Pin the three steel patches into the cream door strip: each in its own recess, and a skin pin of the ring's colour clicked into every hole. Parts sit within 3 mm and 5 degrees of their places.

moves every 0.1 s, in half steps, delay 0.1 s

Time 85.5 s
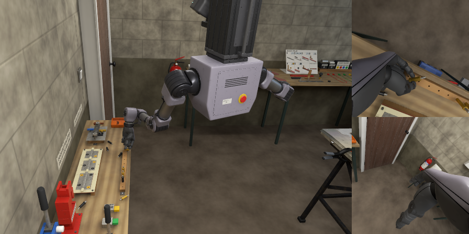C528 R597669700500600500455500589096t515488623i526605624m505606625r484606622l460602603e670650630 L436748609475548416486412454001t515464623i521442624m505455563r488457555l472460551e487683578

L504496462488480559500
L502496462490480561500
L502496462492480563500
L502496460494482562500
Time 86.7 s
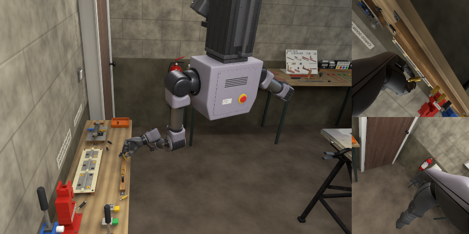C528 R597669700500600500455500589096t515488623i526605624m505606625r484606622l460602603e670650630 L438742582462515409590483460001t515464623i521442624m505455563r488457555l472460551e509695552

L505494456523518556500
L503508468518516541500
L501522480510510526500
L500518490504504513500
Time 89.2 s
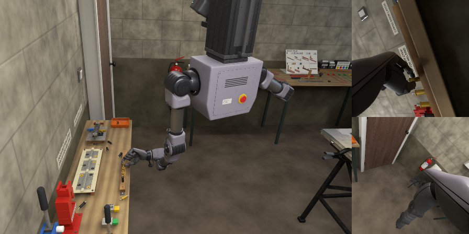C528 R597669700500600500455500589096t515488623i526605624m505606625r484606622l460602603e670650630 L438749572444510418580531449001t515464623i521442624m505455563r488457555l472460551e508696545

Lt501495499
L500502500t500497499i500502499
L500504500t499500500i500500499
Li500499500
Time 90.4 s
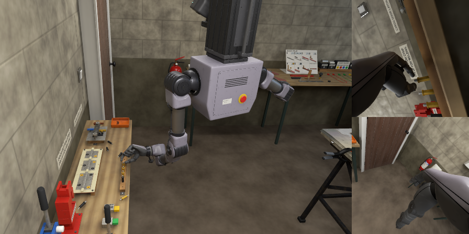C528 R597669700500600500455500589096t515488623i526605624m505606625r484606622l460602603e670650630 L438743574445518418582530452007t514469624i522438625m505456566r488458559l473461554e511696540

L476490551550492466500t501502500m500500505r500501505l500501504
L474496550552492466500t501501500i500499500m500501504r500501504l500501503
L474498550552492466500i500499500m500501503r500501503l500501502
L474500546550492468500m500500502
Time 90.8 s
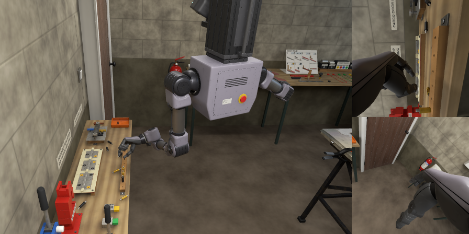C528 R597669700500600500455500589096t515488623i526605624m505606625r484606622l460602603e670650630 L433742584458555428591524465010t515471624i522436626m505456572r489459564l473462558e512696542

L475500544548492469500l500500501
L475502541546492469500
L473502544550492466500
L470502546552492464500
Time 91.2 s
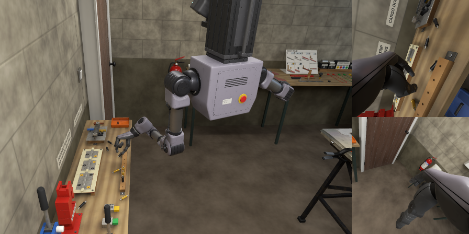C528 R597669700500600500455500589096t515488623i526605624m505606625r484606622l460602603e670650630 L429744595479585452597512478010t515471624i522436626m505456574r489460566l473463559e506696544

L470504546554492464500
L475510541546492469500
L483520528532494477500
L493522517520498487500
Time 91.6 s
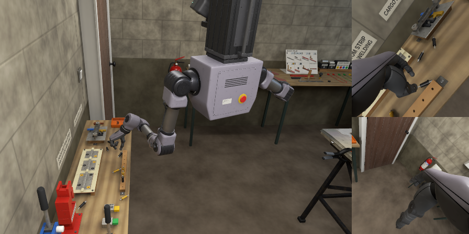C528 R597669700500600500455500589096t515488623i526605624m505606625r484606622l460602603e670650630 L423746607507599490599492485010t515471624i522436626m505456574r489460566l473463560e494695542

hold
hold
hold
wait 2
L498522500
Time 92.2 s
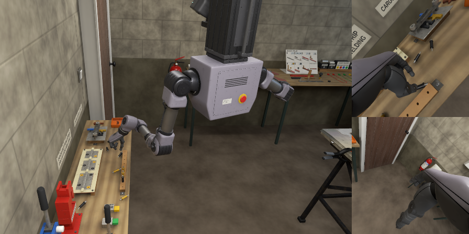C528 R597669700500600500455500589096t515488623i526605624m505606625r484606622l460602603e670650630 L423748608511599496598489485010t515471624i522436626m505456574r489460566l473462560e491695541

L498540500
L500538500
L500524500
hold
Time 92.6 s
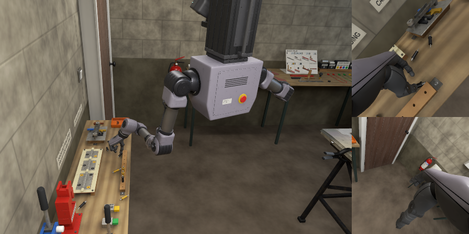C528 R597669700500600500455500589096t515488623i526605624m505606625r484606622l460602603e670650630 L422754608511599496598489485010t515471624i522436626m505456574r489460566l473462560e491695542

L500504500
Lt500500501
Lt500501501
L500502500
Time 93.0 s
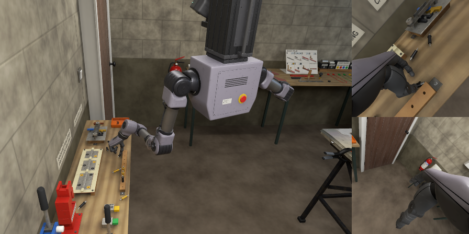C528 R597669700500600500455500589096t515488623i526605624m505606625r484606622l460602603e670650630 L422755608511599496598489485010t515471624i522436626m505456574r489460566l473462560e491695542

L485502504
L470500509
L466502511
L470506509500500500500t501495499
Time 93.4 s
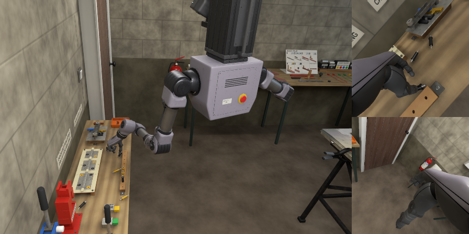C528 R597669700500600500455500589096t515488623i526605624m505606625r484606622l460602603e670650630 L419755609511599496598489485015t514476625i522436626m505456574r489460566l473462560e489694544

L481510505t502494499
L491504503t502496499
L496484501t501499500
L498470502t500501500
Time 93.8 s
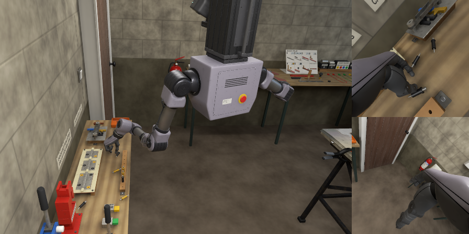C528 R597669700500600500455500589096t515488623i526605624m505606625r484606622l460602603e670650630 L414756611511599496598488485010t515471624i522436626m505456574r489460566l473462560e485693546

L500466500
L500468500
L500482500
L500494500
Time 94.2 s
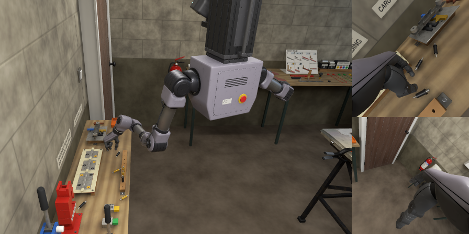C528 R597669700500600500455500589096t515488623i526605624m505606625r484606622l460602603e670650630 L414749611511599496598489485011t515472624i522436626m505456574r489460566l473462560e485693545

hold
hold
hold
L517510493503492509500
L532518487505486517500
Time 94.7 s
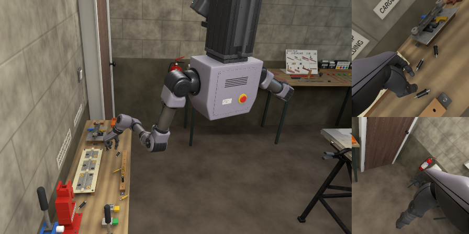C528 R597669700500600500455500589096t515488623i526605624m505606625r484606622l460602603e670650630 L414748611510599496598490486011t515472624i522436626m505456574r489460566l473462560e484693545

L539526486505486517500
L526524492504488515500
L513522496
L504522499502498502500
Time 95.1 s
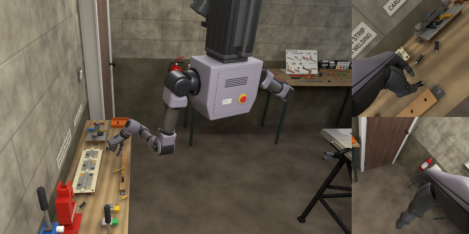C528 R597669700500600500455500589096t515488623i526605624m505606625r484606622l460602603e670650630 L420753609499600500600501495011t515472624i522436626m505456574r489460566l473462560e494695542

L494514501
L489506502
L485500504
L485500504
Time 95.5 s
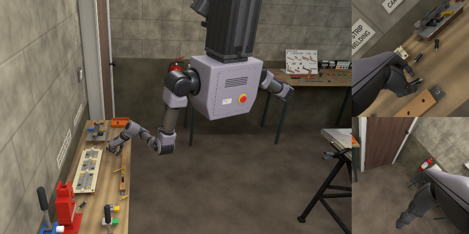C528 R597669700500600500455500589096t515488623i526605624m505606625r484606622l460602603e670650630 L419756609498600501600502496011t515472624i522436626m505456574r489460566l473462560e494695543

L485500504
L483500503
L483500503
L486500502
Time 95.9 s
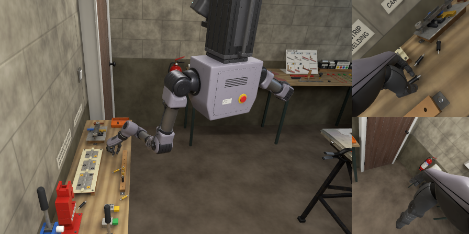C528 R597669700500600500455500589096t515488623i526605624m505606625r484606622l460602603e670650630 L415756610498600501600502496011t515472624i522436626m505456574r489460566l473462560e491694544

L491500503
L498498502
L500484500
L500472498
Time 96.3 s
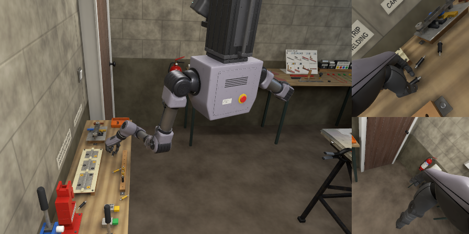C528 R597669700500600500455500589096t515488623i526605624m505606625r484606622l460602603e670650630 L414755610498600501600502496011t515472624i522436626m505456574r489460566l473462560e490694545

L500466500
L500468500
L500482500
hold
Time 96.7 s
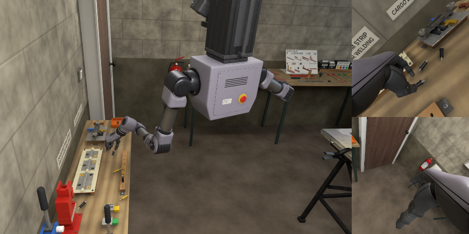C528 R597669700500600500455500589096t515488623i526605624m505606625r484606622l460602603e670650630 L414749610498600501600502496011t515472624i522436626m505456574r489460566l473462560e490694544

L500500500
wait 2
L500502502489492502500
L501502504479484503500
L502502511475480502500
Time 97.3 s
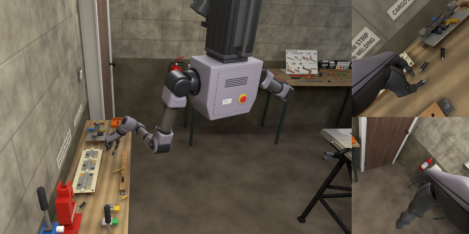C528 R597669700500600500455500589096t515488623i526605624m505606625r484606622l460602603e670650630 L414749610498600497600502498011t515472624i522436626m505456574r489460566l473462560e490694546

L501502508473478504500
L501502506471478503500
L501504506471478503500
L499504506473480504500
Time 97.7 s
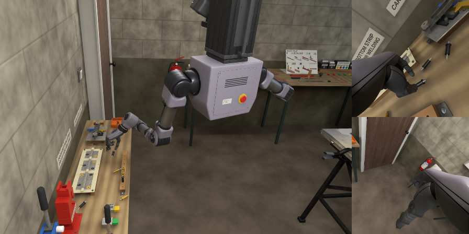C528 R597669700500600500455500589096t515488623i526605624m505606625r484606622l460602603e670650630 L414749611498597478599505513011t515472624i522436626m505456574r489460566l473462560e489691560

L501502506479484503500
L500500502488490500500
L500500500
hold
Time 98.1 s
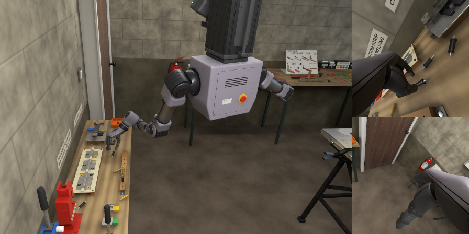C528 R597669700500600500455500589096t515488623i526605624m505606625r484606622l460602603e670650630 L414749611500593463597510524011t515472624i522436626m505456574r489460566l473462560e486687571

hold
hold
L500520500
L502538500500498500500
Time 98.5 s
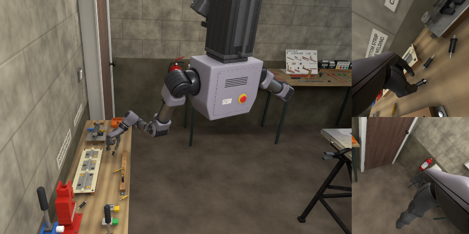C528 R597669700500600500455500589096t515488623i526605624m505606625r484606622l460602603e670650630 L414749611500593462597510524011t515472624i522436626m505456574r489460566l473462560e486686571

L502534500
L500524500
L500514500
L500504500
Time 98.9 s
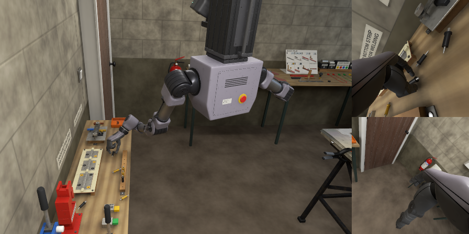C528 R597669700500600500455500589096t515488623i526605624m505606625r484606622l460602603e670650630 L414756611500593462596510525011t515472624i522436626m505456574r489460566l473462560e485685574

hold
hold
Lt501497500i500503500
Lt501496500i500505500
Lt501495500
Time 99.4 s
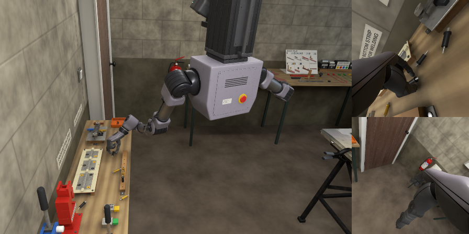C528 R597669700500600500455500589096t515488623i526605624m505606625r484606622l460602603e670650630 L414757611500593462596510525009t515471624i522437626m505456574r489460566l473462560e484685574

Lt500496500i499505500
Lt500496500i499505500
Lt500496500i499505500
Lt500496500i499506500
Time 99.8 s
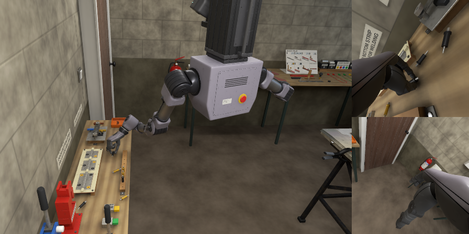C528 R597669700500600500455500589096t515488623i526605624m505606625r484606622l460602603e670650630 L414757611500593462596510525002t515466624i521443626m505456574r489460566l473462560e485685574

Lt501497499i500504498
Lt501493497i499508496m500500497r500499498l500500498
Lt501492497i499509496r500500497
Lt501495498i500506498m500500497r500500497l500500497
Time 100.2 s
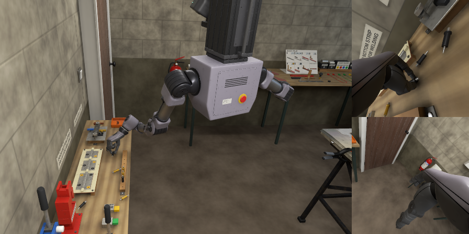C528 R597669700500600500455500589096t515488623i526605624m505606625r484606622l460602603e670650630 L414757611500593462596510525000t514466624i521444625m505456573r489460565l473462558e484685574

Lt502496499i500504498m500500497r500500497
Lm500500497r500500497l500500498
Lm500500497r500499498l500499498
Lt501496499i500504499
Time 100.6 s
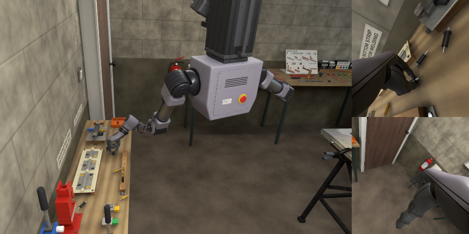C528 R597669700500600500455500589096t515488623i526605624m505606625r484606622l460602603e670650630 L414757611500593462596510525001t515466624i521444625m505456569r489460561l473462556e485685574

L500488500498502500500
L501466496494506497500
L504454487485516490500
L510458473473528481500
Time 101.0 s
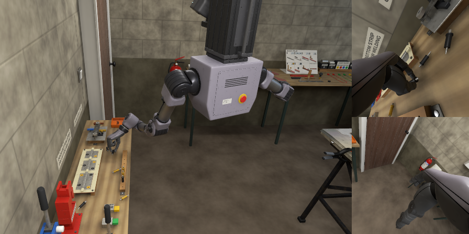C528 R597669700500600500455500589096t515488623i526605624m505606625r484606622l460602603e670650630 L415753611500592461597509522001t515466624i521444625m505456567r488459560l473462555e485686573

L514464466463536476500
L516462464460542473500t501495499i500505498
L514464464460540471500t501496499i500504499
L516464462458542471500
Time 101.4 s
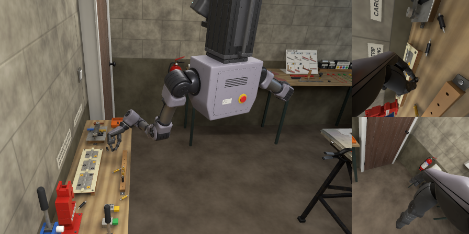C528 R597669700500600500455500589096t515488623i526605624m505606625r484606622l460602603e670650630 L418743602501577436599492492001t515466624i521444625m505456567r488459560l473462555e488689567

L516466464460540473500
L518468462458542473500
L518470462460540471500
L519474460460540471500
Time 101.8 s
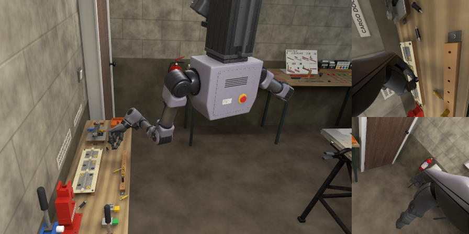C528 R597669700500600500455500589096t515488623i526605624m505606625r484606622l460602603e670650630 L421735594494558419591470471001t515466624i521444626m505456567r488459560l473462555e491691561

L519478460458540471500
L519484460458538471500
L519488460458538471500
L519492458458538471500
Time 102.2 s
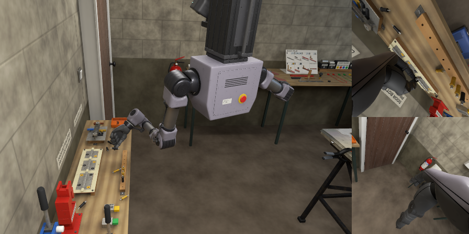C528 R597669700500600500455500589096t515488623i526605624m505606625r484606622l460602603e670650630 L424730585477534409570441460001t515466624i521444626m505456567r488459560l473462555e496694555

L519496457458538469500
L519498457458536469500
L519498457458536471500
L519498457458538471500
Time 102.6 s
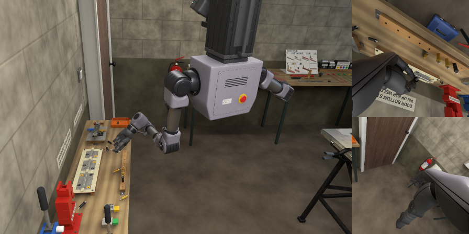C528 R597669700500600500455500589096t515488623i526605624m505606625r484606622l460602603e670650630 L428727575454511412540414468001t515466624i521444626m505456567r488459560l473462555e501695547

L520498455458538469500
L520496455458538469500
L520496455458538471500
L520498455458536471500
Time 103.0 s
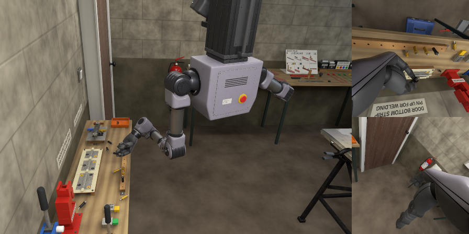C528 R597669700500600500455500589096t515488623i526605624m505606625r484606622l460602603e670650630 L431726566431499428512401490001t515466624i521444626m505456567r488459560l473462555e508696537

L518500454458534471500
L518504454456536469500
L518508454458536469500
L518512454458534469500
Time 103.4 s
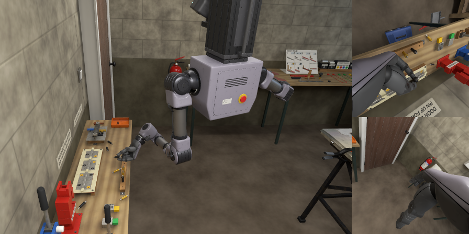C528 R597669700500600500455500589096t515488623i526605624m505606625r484606622l460602603e670650630 L435727556413498450490403522001t515466624i521444626m505456567r488459560l473462555e515695527

L518516454458534469500
L517518456458534469500
L518522452456534469500
L516524454456532471500
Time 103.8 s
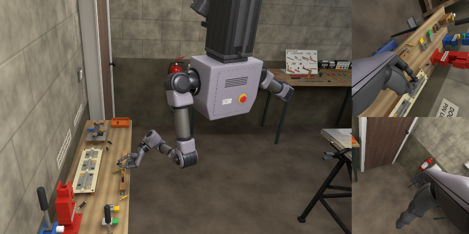C528 R597669700500600500455500589096t515488623i526605624m505606625r484606622l460602603e670650630 L438730548404506471479416551001t515466624i521444626m505456567r488459560l473462555e521692515

L513524456456532471500
L513526456457534467500
L514526454457534467500
L513524456458532469500
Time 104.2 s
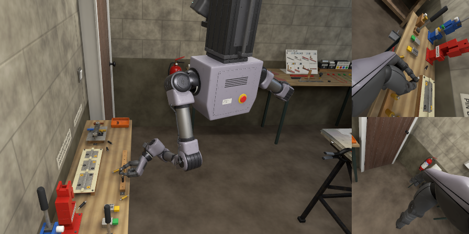C528 R597669700500600500455500589096t515488623i526605624m505606625r484606622l460602603e670650630 L441737538404526493480447583001t515466624i521444626m505456567r488459560l473462555e524688505

L512528463466528474500
L508536477477518482500
L504530488487508492500
hold
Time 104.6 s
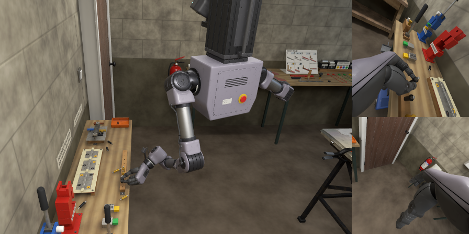C528 R597669700500600500455500589096t515488623i526605624m505606625r484606622l460602603e670650630 L444744531409541502489470595001t515466624i521444626m505456567r488459560l473462555e526684499

hold
hold
L500500500500500498500
hold
hold
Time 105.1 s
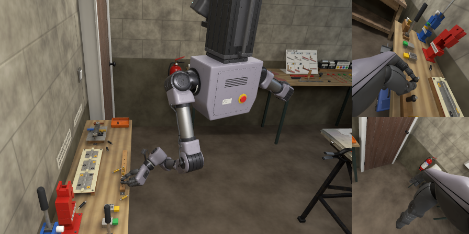C528 R597669700500600500455500589096t515488623i526605624m505606625r484606622l460602603e670650630 L444745531409542503489471595001t515466624i521444626m505456567r488459560l473462555e525684499

L500504500496500501500
L502510500492500501500
L502512500492500499500
L500508500
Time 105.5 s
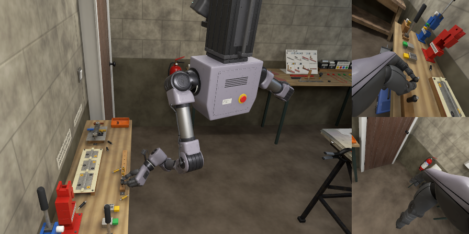C528 R597669700500600500455500589096t515488623i526605624m505606625r484606622l460602603e670650630 L444746531409542501489474596001t515466624i521444626m505456567r488459560l473462555e525685500

L500504500
hold
hold
hold
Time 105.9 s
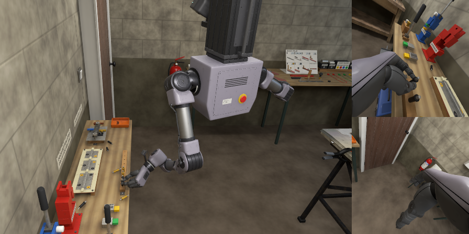C528 R597669700500600500455500589096t515488623i526605624m505606625r484606622l460602603e670650630 L444748531410543501489476596001t515466624i521444626m505456567r488459560l473462555e525686501

L500502500
L500506500
L500508500
L500508500
L500506500
